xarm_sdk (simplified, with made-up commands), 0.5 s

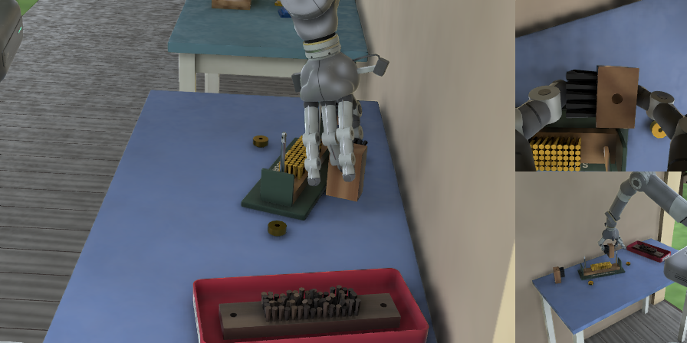R 729 -55 123, 28 -17 -94, -46 -89 2, 59, tips 0 -43 176, 30 106 171, 0 39 178, -30 106 171. Camera 414 -1291 729, 11 88 -46, 99 -11 4
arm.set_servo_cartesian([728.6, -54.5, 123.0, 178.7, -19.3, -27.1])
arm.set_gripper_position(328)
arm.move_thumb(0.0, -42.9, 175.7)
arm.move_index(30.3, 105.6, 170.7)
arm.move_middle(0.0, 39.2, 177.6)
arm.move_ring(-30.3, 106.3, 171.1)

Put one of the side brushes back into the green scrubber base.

arm.set_servo_cartesian([672.0, -26.5, 231.6, 178.5, -19.2, -27.0])
arm.set_gripper_position(244)
arm.move_thumb(0.0, -22.3, 171.0)
arm.move_index(30.3, 96.2, 175.3)
arm.move_middle(0.0, 8.4, 168.8)
arm.move_ring(-30.3, 101.8, 173.5)
